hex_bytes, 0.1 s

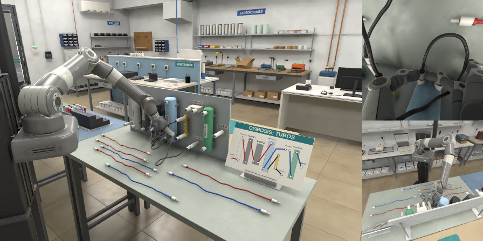R -90 602 1405, 39 92 9, -75 26 61, 9, tips 0 -18 158, 30 109 169, 0 14 160, -30 109 169. Base. Camera 670, 0 31 95, 100 1 0

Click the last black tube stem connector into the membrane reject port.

8377EF79D800800800D508007F07F78008237E68008177FC8008207E4800800800
